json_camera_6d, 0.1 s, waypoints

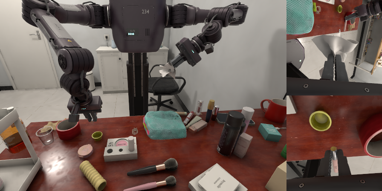R -216 97 606, -1 65 76, -100 6 -6, 12. L 116 -123 618, -76 61 23, -65 -66 -39, 3. Base. Camera 428, -1 -89 -45
{"right": {"position": [-0.216, 0.097, 0.606], "rotation": [0.087, 0.761, -0.643, -0.996, 0.059, -0.064], "gripper": 0.012}, "left": {"position": [0.116, -0.123, 0.618], "rotation": [0.085, 0.447, -0.890, -0.646, -0.655, -0.391], "gripper": 0.003}, "base": [0.000, 0.000, 0.000]}

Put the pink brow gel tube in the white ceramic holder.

{"right": {"position": [-0.182, 0.072, 0.582], "rotation": [0.125, 0.572, -0.811, -0.975, 0.222, 0.006], "gripper": 0.000}, "left": {"position": [0.116, -0.123, 0.618], "rotation": [0.085, 0.448, -0.890, -0.647, -0.655, -0.391], "gripper": 0.006}, "base": [0.000, 0.000, 0.000]}
